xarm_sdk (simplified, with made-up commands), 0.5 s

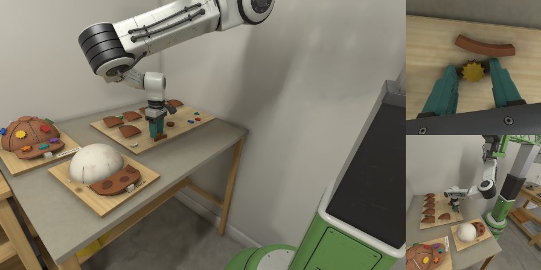R 650 46 877, 1 0 -100, -31 95 0, 42. Base. Camera 16 553 1304, 53 -71 -47, -77 -63 8
arm.set_servo_cartesian([650.0, 46.3, 877.5, -180.0, 0.4, -162.2])
arm.set_gripper_position(381)
base.move(0.0, 0.0, 0.0)

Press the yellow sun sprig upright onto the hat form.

arm.set_servo_cartesian([650.2, 46.4, 877.2, -180.0, 0.2, -162.2])
arm.set_gripper_position(0)
base.move(0.1, -0.2, 0.0)
